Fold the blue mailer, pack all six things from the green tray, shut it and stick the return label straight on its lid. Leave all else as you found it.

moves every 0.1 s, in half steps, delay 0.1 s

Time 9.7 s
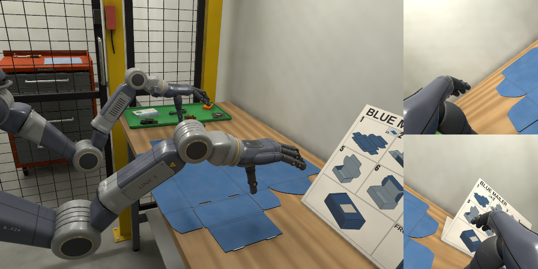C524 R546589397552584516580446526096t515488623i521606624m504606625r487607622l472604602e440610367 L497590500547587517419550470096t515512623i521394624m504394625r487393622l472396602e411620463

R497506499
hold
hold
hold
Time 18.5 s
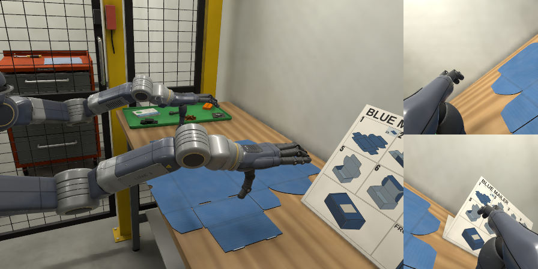C524 R546591397552584516580446526096t515464606i521629607m504631608r487631604l470624585e433601388 L502597499547587517419550470096t515536606i521370607m504370608r487369604l470376585e388598506

hold
hold
L499496496
L498496494
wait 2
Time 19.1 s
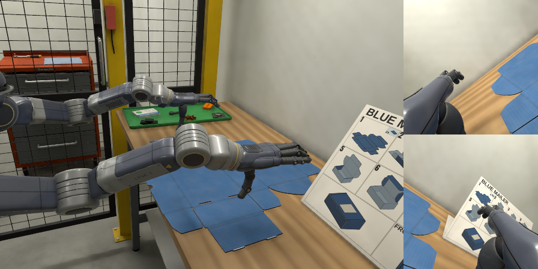C524 R546591397552584516580446526096t515464606i521629607m504631608r487631604l470624585e433601388 L502597499547587517419550470096t515536606i521370607m504370608r487369604l470376585e388598506

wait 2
R499492496
R500482496501500497500
R503470497503502492500e512502487
R505460496505502490500e514504482
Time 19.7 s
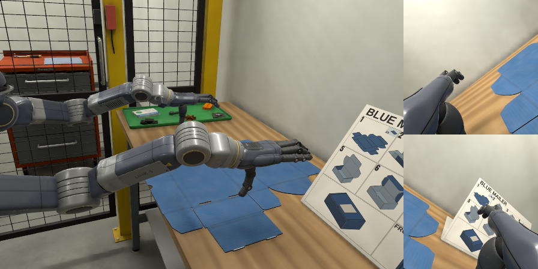C524 R546589396553583516579445525096t515464606i521629607m504631608r487631604l470624585e433600388 L502597499547587517419550470096t515536606i521370607m504370608r487369604l470376585e388598506

R506450493505502490500e518498480
R505438496506502487500e521496477
R504432499505500485500e524498472
R502430499505500485500e525496469
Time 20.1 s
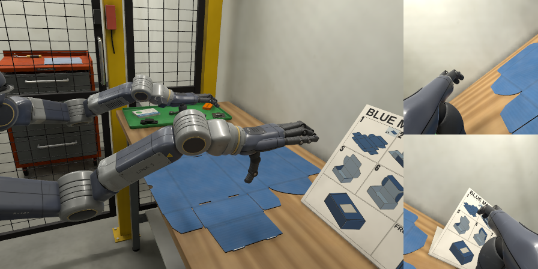C524 R548577396560578518575437522096t515464606i521629607m504631608r487631604l470624585e436601384 L502597499547587517419550470096t515536606i521370607m504370608r487369604l470376585e388598506

R501428502507500485500e527496464
R497428508507498485500e527496460
R493432511505496485500e528496455
R492440514503496486500e528494451
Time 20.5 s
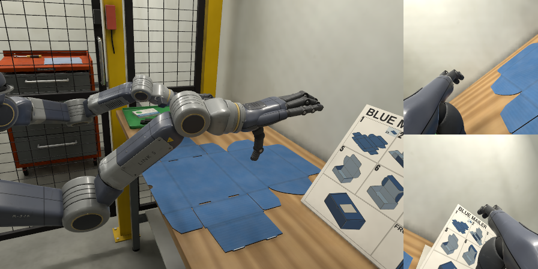C524 R548561398568570522567428520096t515464606i521629607m504631608r487631604l470624585e442600376 L502597499547587517419550470096t515536606i521370607m504370608r487369604l470376585e388598506

R492450518502496489500e527494447
R489462521503494490500e525494448
R490476523502492493500e523494442
R491490522500494496500e522492440
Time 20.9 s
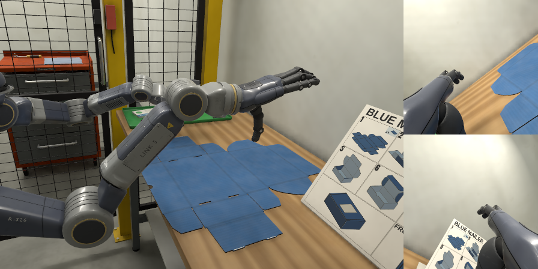C524 R547551403573564525560423521096t515464606i521629607m504631608r487631604l470624585e448599365 L502597499547587517419550470096t515536606i521370607m504370608r487369604l470376585e388598506

R493506522497494499500e519490442
R496520519496494501500e516490440
R499534513496496506500e513488439
R503550507497496510500e510490443
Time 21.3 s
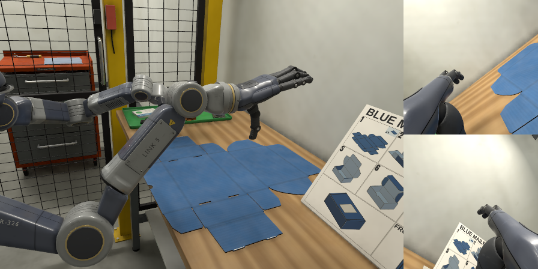C524 R546554408572564526559423525096t515464606i521629607m504631608r487631604l470624585e452597352 L502597499547587517419550470096t515536606i521370607m504370608r487369604l470376585e388598506

R504560500496498512500e508486443
R506566493496500512500e505488445
R508570486497502514500e502488450
R509574479496502517500e502486454 L497498499
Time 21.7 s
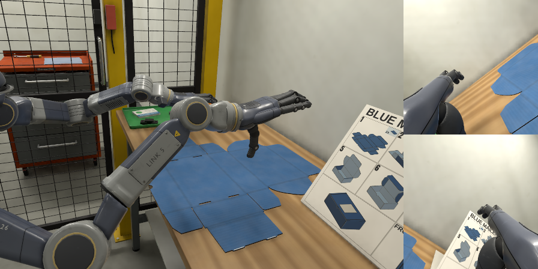C524 R548568408566571524565430528096t515464606i521629607m504631608r487631604l470624585e454594340 L502596499547587517419550470096t515536606i521370607m504370608r487369604l470376585e388598506

R509572473495504515500e499490458
R506568470497504514500e498490462
R504564471499506513500e498490467
R504556471498506511500e498490473
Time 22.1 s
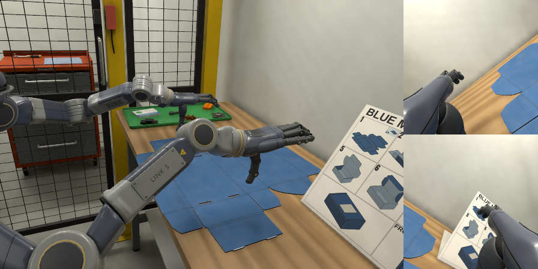C524 R549584402558579520574438527096t515464606i521629607m504631608r487631604l470624585e453592330 L502596499547587517419550470096t515536606i521370607m504370608r487369604l470376585e388598506

R505548473498506511500e497494480
R502538476499504509500e498494484
R501528480498504507500e497494486
R499516487e500494496
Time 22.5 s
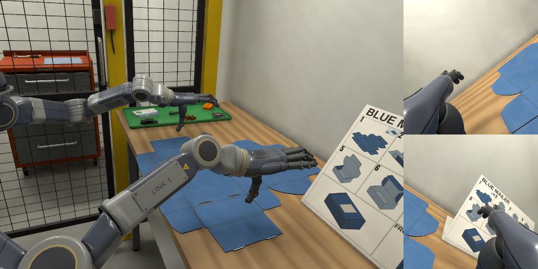C524 R550595397553583517579444525096t515464606i521629607m504631608r487631604l470624585e453591324 L502596499547587517419550470096t515536606i521370607m504370608r487369604l470376585e388598506

hold
hold
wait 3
R496496500
R495496498
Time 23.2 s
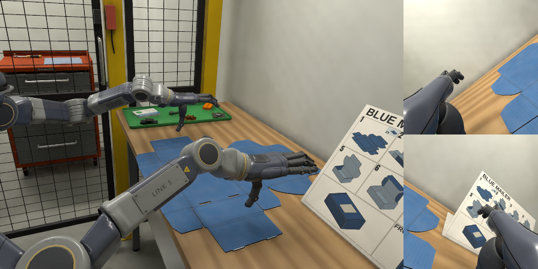C524 R550596396552584516580445525096t515464606i521629607m504631608r487631604l470624585e453590323 L502596499547587517419550470096t515536606i521370607m504370608r487369604l470376585e388598506

hold
hold
hold
R500502500t500505505i500495504m500494505r500495505l501497503 L500500500t500496505i500505505m500505505r500505505l501503504
R501504502t500508508i500491508m500490508r500491508l502495506 L502502499t500492508i500509508m500509508r500509508l502505506
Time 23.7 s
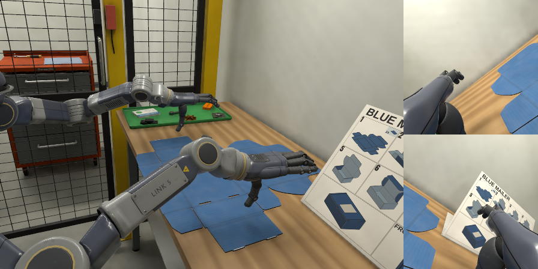C524 R550596395552584516580445525096t515464606i521629607m504631608r487631604l470624585e453590323 L502596499547587517419550470096t515536606i521370607m504370608r487369604l470376585e388598506

R503504501i500499500m500499500r500494505l501497503 L502504499i500501501m500501500r500506505l501503504
R503504501t500508505i500496502m500498500r500495504l501498502 L503506501t500491505i500504502m500502500r500505504l501503503
R503504501t500501501i500494505m500493505r500494504l501495504 L503504501t500498501i500506505m500507505r500505504l501505505
R503504501t500506504i500491508m500489509r500490507l501493507 L502504499t500495504i500510509m500511509r500509507l501509507
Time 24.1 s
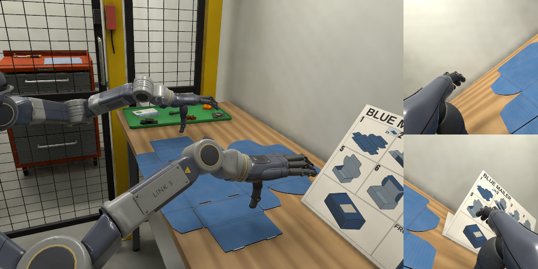C524 R551597396552584516580445525096t515472614i521625611m504626612r487624611l471619590e453591324 L503598499547587517419550470096t515528614i521375611m504374612r487377611l471381591e388598506

R502504499t500507504i500490507m500489508r500487508l500490508 L502504499t500494504i500510508m500511509r500513508l500511509
R502504499t500508504i500487508m500488507r500488507l500490508 L503504501t500493504i500514508m500512507r500513507l500511508
R503504501t500506503i500488506m500488505r500488504l500490507 L503504501t500494503i500514507m500513505r500513504l500509506
R501504502t500505503i500488505m500489504r500493502l500491506 L503504501t500494503m500513503r500507502
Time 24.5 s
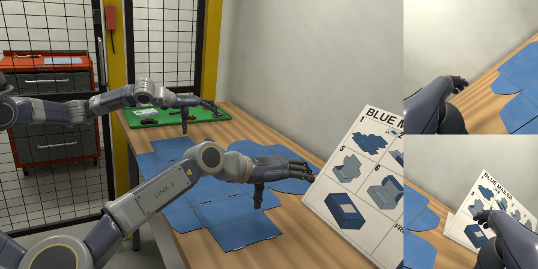C524 R552599396552584516580445525096t515479618i521613620m504613621r487610620l472609599e453591325 L504599500547587517419550470096t515521618i521388621m504387622r487390620l472393600e389599505

R501504502t500506504i500488503m500490502r500493501l500492505 L503502501t500493504i500511502m500511501r500507501l500507504
R503504501t500507503i500492501m500488500r500491500l500491504 L500502500t500491503i500511500m500509500r500509500
R503506501t500512503i500494500m500489500r500488500l501496502 L500504500t500489503r500511500
R502506499t500515502i500493500m500493500r500489500l500495502 L503504501t500490501i500504498m500508500r500512500l501508503
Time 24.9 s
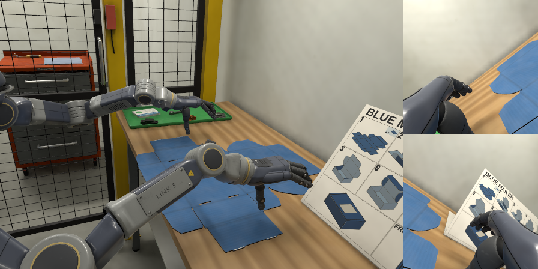C524 R553600397552584516580445525096t515486622i521598626m504598625r488600622l472596606e453591326 L504600500547587517419550470094t515513623i521404627m504402625r487401622l472402605e389599505

R502504499t500514501i500489500m500495500r500495500l500494501 L503504501t500487501i500507499m500511500r500505500l501510503
R500504500i500488500m500491500r500492500l500491502 L502504499t500487500i500508500m500509500r500508500l500509502
R501504502t500506499i500489500m500488500r500490500l500493501 L503504501t500487500i500511500m500511500r500505500l500508501
R503504501t500510500m500488500r500488500l500491500 L503504501t500488500i500508500r500508500l500509500
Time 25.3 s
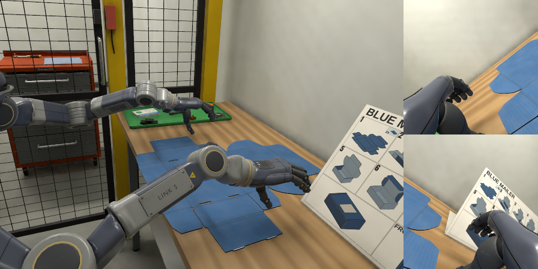C524 R554601397552584516580445525070t515503625i521586625m504589625r488589622l473587609e453592326 L505601500547587517419550470069t515498624i521414625m504414625r488411622l473412609e389600505

R503504501t500512500i500495500m500490500r500489500l500496500 L503504501t500488500i500510500m500511500r500511500l500506500
R503504501t500511500i500492500m500493500l500493500 L502504499t500489500i500508500r500512500l500508500
R500508500t500510500i500495500m500495500r500495500 L500508500t500490500i500505500m500505500r500510500
R500516500t500510500i500495500m500495500r500495500 L500516500t500496500i500505500m500504500l500505500
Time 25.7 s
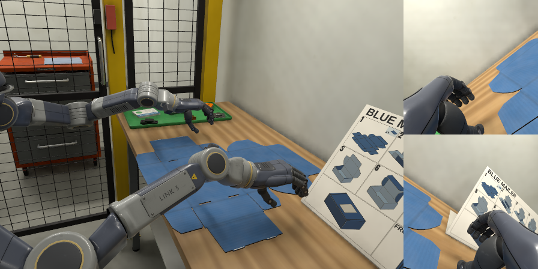C524 R555602398552584516580445525047t515514624i521578625m504575625r488575622l472580609e453592327 L506602501547587517419550470043t515483624i521425625m504425625r488424622l473421609e390600504

R500526500t500504500i500495500m500496500l500496500 L500524500t500497500i500504500m500504500r500503500l500505500
R499532498t500504500i500495500m500497500r500497500l500496500 L500532500t500499500i500501500m500501500r500502500e495514498
R497538499t501505499l500496500 L500538500t500490498i500505499m500502499
R494536496499498503500t501516496i500493498m500496499 L495538498t500498500i500501500m500502500
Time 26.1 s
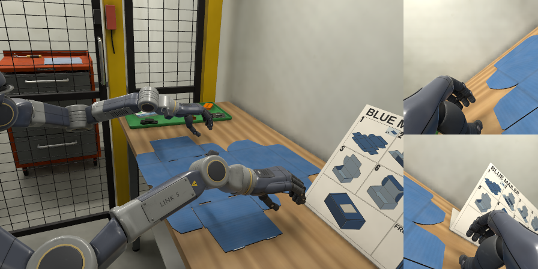C524 R555608398552584516580445525033t515522625i521571626m504570625r488570622l472574609e452595328 L507608501547587517419550470033t515478624i521430625m504429625r488430622l472428609e389603504

R477522490498490505500t500503500i500498500m500499500e493504475 L481522488499506503500t500492499i500505499
R460506479497480508500t500497501i500501500 L464506479498514507500t500503501i500499501
R450498474495476508500m500502501 L456502474499516509500
R448502475493476511500t499492501 L454500475497516510500t500508501
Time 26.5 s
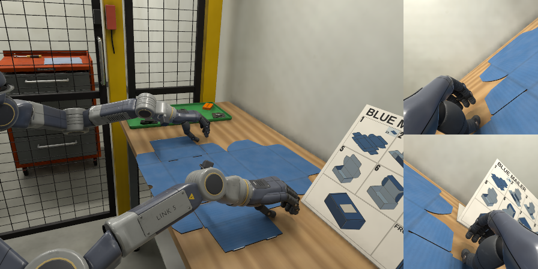C524 R549613395547586519579449534023t516531623i521568625m504568625r488570622l472572609e450597319 L502613498545588514415547475023t515470623i521432625m504431625r488430622l472429609e383606505

R448504477494476513500t499492501 L456502474497516510500t500508502
R450504476494476513500t499491502 L457502476497514510500t500508501e473490514
R450504476493476511500t499490502 L456504474497514510500t500509501
R450506476492476512500t499489502e487492464 L456504474498516511500t499510501
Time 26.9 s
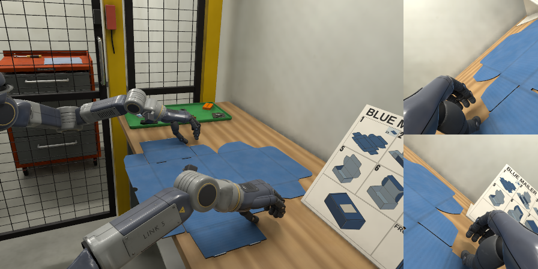C524 R539613391538590522576456548025t515529623i521569625m504569626r488570622l472572609e447596311 L493613493541591508411542483025t515471624i521431626m504431625r488431622l472429609e378605507

R450506476492474514500t499488502e486494469 L458504473498516511500
R453506477493476511500e489498476 L461504476499514509500t500510502
R469506486497486508500t500487501 L475504486498510507500t500510502
Rt500487501 L489506493499504503500t500510502
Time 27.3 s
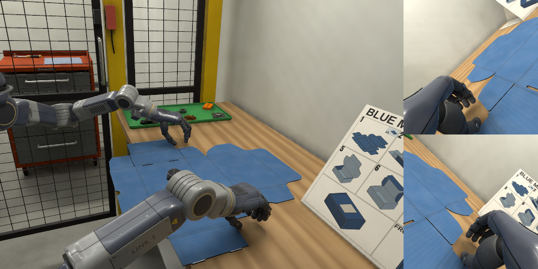C524 R528613386527593524569464563026t514528624i521569625m504569626r488570622l472572609e444595304 L484613488536593503407536493027t514473623i521431626m504431625r488431622l472429609e372604509

Lt501510502
Rt501488502 L500506500t501511502
R497502499t501488502 L500504500498498501500
R494472500495498504500t501487502 L504498505486496497500
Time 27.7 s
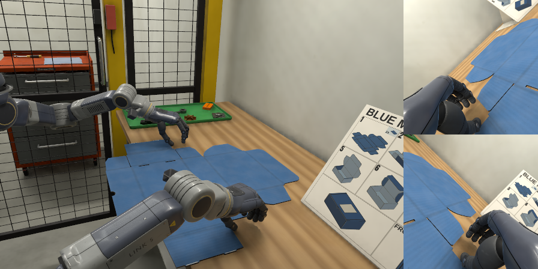C524 R527613386525594524568466565028t514526624i521569625m504569626r488570622l472572609e444594303 L483613487535594502406535495028t515474624i521431626m504431625r488431622l472429609e372604510

R482442505492494507500 L510490509474492493500t501511501
R452450514492494507500t500499500e507460497 L511482511469490490500
R420480520492496507500t500507499i500501500m500499500l500499500e492478479 L510478509466490489500t501504500
R405498521492496507500t500514498i500498500m500498499e490488480 L512478510466488489500t500495499
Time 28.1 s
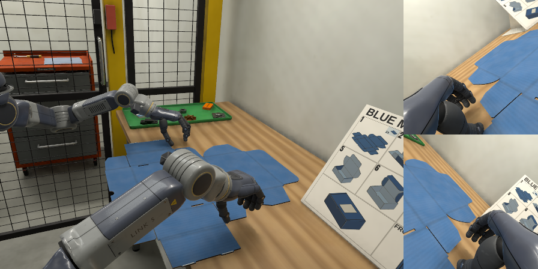C524 R522605387520596520567472568040t515514626i521569625m504569626r488570622l472572609e445588303 L485611488539592489408537485037t515484626i521431626m504431625r488431622l472429609e372607508

R402504524492494507500t500508499i500499500m500499500e492492486 L514482510468488489500t500490499i500502499m500502500r500502500l500502500
R403506526492494507500t500508498i500497499m500498499e493492488 L518486508468490489500t500487498i500505499m500501500
R402506524490494508500t500499500i500501500m500501500r500499500e497488493 L518492508469490490500t500495499m500502500r500503500l500503500
R400506525491494510500t500504500i500499500m500499500e502486499 L520494507469490490500t500496499i500501500r500503500l500503500
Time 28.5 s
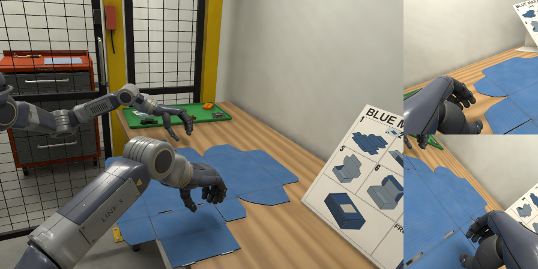C524 R501606392515598515566479572027t515525624i521568625m504568625r488570622l472571609e443586299 L488607489547583470413538468028t516476625i521433625m504432625r488432622l472430609e372611506

R400506525491494510500t500507499i500497500m500498500e505486502 L522498507468490489500t501488497i500505499m500504499r500504500l500504500
R402506524490494508500t501513497i500493499m500496499e508484510 L522500507468490489500t499497500i500502500m500504500
R402506524492494507500t500498500i500501500m500501500r500499500l500499500e510482515 L522500507469490490500t499499501i500503500m500504500r500504500l500504500
R400506525493492509500i500503501m500502501e513484517 L524498506469490490500t499502502i500502501m500503501
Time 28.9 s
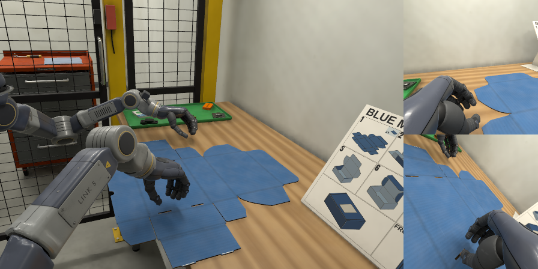C524 R479608397508599508564488576017t515533623i521565625m504566625r488569622l472571609e444583299 L494606491556570455419534452015t516466622i521438624m504436624r488436622l472434609e374616503

R400506523491492510500m500502501e517480528 L524502506468490489500t500499501i500503501m500504501r500504500l500504500
R402504524490494508500e521478533 L524500506468488489500t500496500i500503500m500504500r500503500l500503500
R410508521492496507500e520480535 L522500507469488490500t500495500i500505500m500505500r500505500l500504500
R443522513496496506500 L521502505469490490500t500495500m500504500
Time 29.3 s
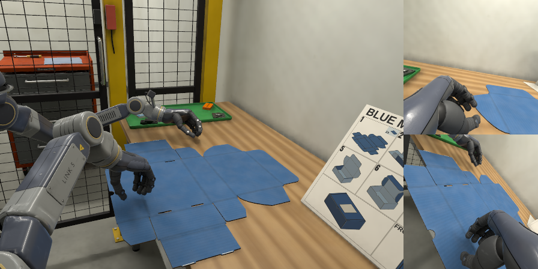C524 R457609403502600502560497580025t515527624i521568626m504567626r488568622l472570609e447578304 L500606492564553445425527439012t515468624i521440626m504440626r488440622l472438609e376620498

R481534505499498503500 L520500503470492490500t500497499i500502499m500501499r500502500
R497540499 L513500501481494494500t501487495i500507497m500504498
R499540498 Lt500499500i501500500m500501500
R497540499 Li500499501m500500501
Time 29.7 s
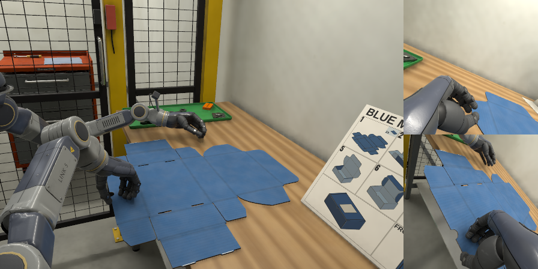C524 R450615404500600500559500581025t515527624i521568626m504567625r488568622l472570609e448580307 L504606493570537439431517430002t515461623i521445624m504444624r488443622l472441609e379624495

R497538499 L500498496
R499524498 L518500485500508500500
L535498474500516500500
L542496469502518499500
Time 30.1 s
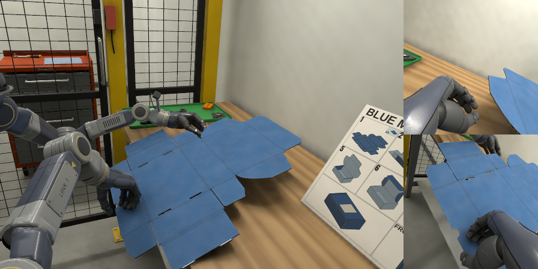C524 R450623404500600500559500581025t515527624i521568626m504567625r488567621l472570609e447585306 L506606492569537438429517431003t515462624i521444625m504444625r488443622l472441609e380623495

L541498467502518499500e544472498
L539498468500518500500
R499494498r499501500 L536498471500516500500
R499472498e503478503 L523498481
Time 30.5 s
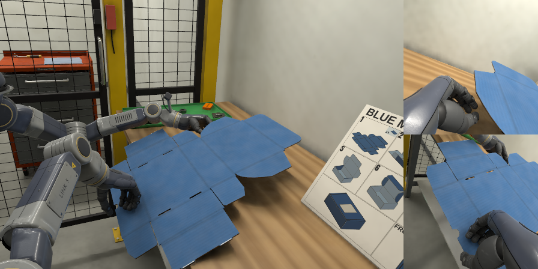C524 R450623404500600500559500581025t515527624i521568626m504567625r488567621l472570609e447585306 L515605485560537429420517442003t515462624i521444625m504444625r488443622l472441609e390617494

R500446500m500501500r500502501e507464506 L508498493500502500500
R498440505502502499500r500501500e507462508
R499448509503506497500e508470516 L496496500
R502466516507518491500r500499500
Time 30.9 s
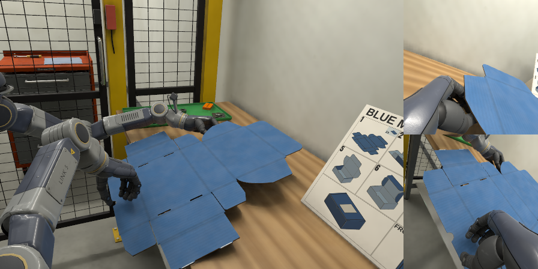C524 R450614405500600500560499580026t515527624i521568626m504568625r487569622l472570609e448578307 L518605482557537426418517445003t515462624i521444625m504444625r488443622l472441609e394615493

R505482524514526486500
R505494530517530483500
R506496532516532481500
R506496532514532482500
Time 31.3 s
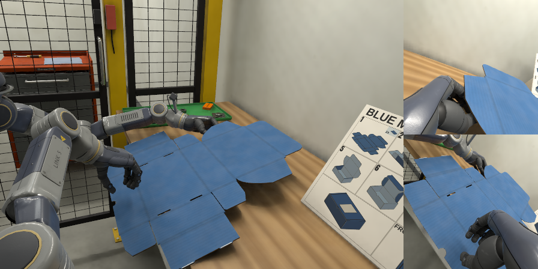C524 R452609410510599508572487568026t515527624i521568626m504568625r487568622l472570609e451575313 L518606482557537426418517445003t515462624i521444625m504444625r488443622l472441609e394615493

R504498528513528484500 Li501500500
R502498516509518490500
R500498504
hold
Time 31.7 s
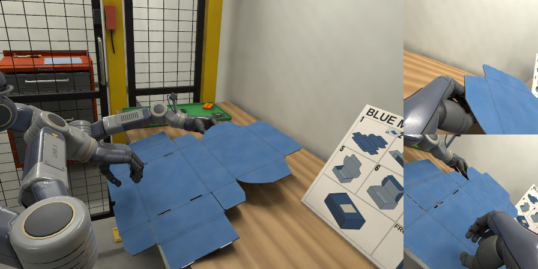C524 R454609416523596514582473551026t515527624i521568626m504568625r487568622l472570609e454575324 L518606483557537426418517445003t515462624i521444625m504444625r488443622l472441609e394615493

hold
R497500499
Li499499500
hold
L497498499
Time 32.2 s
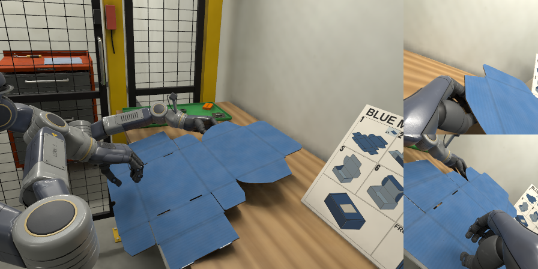C524 R454609416523596514582473551026t515527624i521568626m504568625r487568622l472570609e455575325 L518605482557537426418517445003t515462624i521444625m504444625r488443622l472441609e393615493

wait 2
Rt504501501i500504500
Rt528515498i501521500m500512503r500505501l500501500
Rt547534485i504552490m499542503r498527502l497511499 Li500501501
Rt547551468i505561480m500571488r497555493l493524496
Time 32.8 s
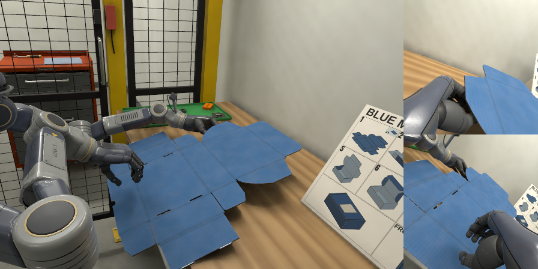C524 R454609416523596514582473551028t523529625i521574626m504570626r487569622l472570609e455575325 L518606483557537426418517445004t515462624i521443625m504444625r488443622l472441609e393615493

Rt521558457i505551474m500567476r496566478l490540485
Rt496548462m501540478r497546478l492538481
Rt488528477i501511490m501515488r499521484 Li501500499
Rt489511492i500505495m500507493r500506494
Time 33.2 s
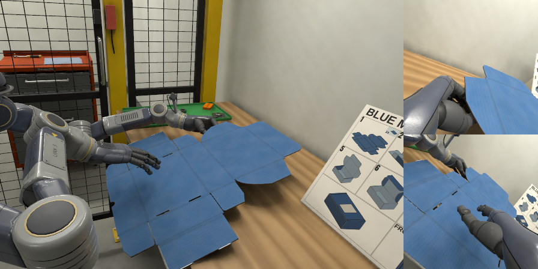C524 R454609416523596514582473551035t568592583i526639602m504646610r483636607l462609598e455575325 L518606483557537426418517445003t515462624i521444626m504444625r488443622l472441609e393615493

Rt493503500m500505495r500505494l499506493
R500520500502502499500i500501498e501506497
R503558503501502497500e500526500 Le506500498
R506574504501502497500t500501499e499538503
